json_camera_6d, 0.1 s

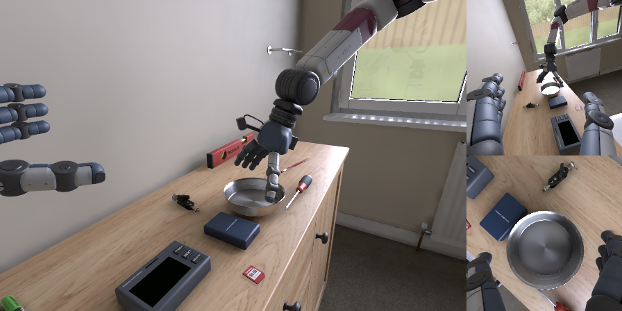R 51 60 581, -37 90 23, -23 -33 92, 126, tips 0 -93 134, 23 91 136, 0 91 135, -23 91 136. L -187 -19 252, 64 -21 74, 73 48 -50, 126, tips 0 76 145, 23 -74 147, 0 -74 147, -23 -74 147. Camera 326, -2 -94 -34
{"right": {"position": [0.051, 0.060, 0.581], "rotation": [-0.899, -0.292, -0.328, -0.228, -0.327, 0.917], "gripper": 0.126, "thumb": [0.000, -0.093, 0.134], "index": [0.023, 0.091, 0.136], "middle": [0.000, 0.091, 0.135], "ring": [-0.023, 0.091, 0.136]}, "left": {"position": [-0.187, -0.019, 0.252], "rotation": [0.245, -0.854, -0.459, 0.727, 0.475, -0.496], "gripper": 0.126, "thumb": [0.000, 0.076, 0.145], "index": [0.023, -0.074, 0.147], "middle": [0.000, -0.074, 0.147], "ring": [-0.023, -0.074, 0.147]}}

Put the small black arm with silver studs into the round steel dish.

{"right": {"position": [0.039, 0.035, 0.571], "rotation": [-0.899, -0.290, -0.328, -0.229, -0.326, 0.917], "gripper": 0.126, "thumb": [0.000, -0.093, 0.134], "index": [0.023, 0.091, 0.135], "middle": [0.000, 0.091, 0.135], "ring": [-0.023, 0.091, 0.135]}, "left": {"position": [-0.187, -0.019, 0.252], "rotation": [0.246, -0.854, -0.459, 0.727, 0.476, -0.496], "gripper": 0.126, "thumb": [0.000, 0.076, 0.145], "index": [0.023, -0.074, 0.147], "middle": [0.000, -0.074, 0.147], "ring": [-0.023, -0.074, 0.147]}}
